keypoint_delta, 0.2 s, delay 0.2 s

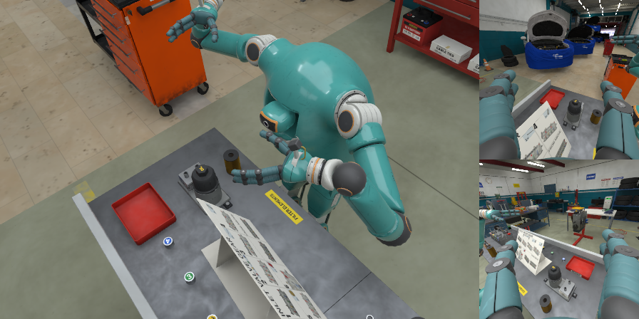R -227 696 1121, -29 8 -95, -96 1 29, 126, tips 0 -75 146, 12 74 147, -12 74 147. L -54 736 650, -89 7 45, 45 3 89, 126, tips 0 75 145, 12 -74 147, -12 -74 147. Base. Camera 1202, -9 75 65, 99 11 0

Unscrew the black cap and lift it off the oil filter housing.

R479501485514497504512528493 L500500500 B500500500
